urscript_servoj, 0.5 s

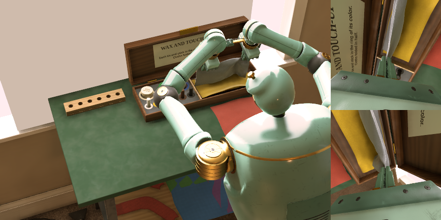R joints 106 24 -63 90 114 -138 19, 660 -140 924, 39 -8 -92, 92 0 39, 2. L joints 111 13 -70 82 110 -126 17, 661 45 922, 39 1 -92, -92 1 -39, 2. Torso joints 131. Base. Camera -755 707 2272, 66 -23 -72, -34 -94 -2
servoj([1.8421, 0.4225, -1.0981, 1.5759, 1.9906, -2.4027, 0.3268]) # right
rq_move(249) # right
servoj([1.9325, 0.2242, -1.2258, 1.4270, 1.9237, -2.2007, 0.2941]) # left
rq_move(250) # left
set_torso([0.131])
set_base([0.000, 0.000, 0.0000])

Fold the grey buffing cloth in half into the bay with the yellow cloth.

servoj([1.9494, 0.3232, -1.1644, 1.4005, 1.9785, -2.4752, 0.3210]) # right
rq_move(255) # right
servoj([1.9914, 0.1553, -1.2074, 1.2660, 1.8908, -2.2152, 0.2045]) # left
rq_move(255) # left
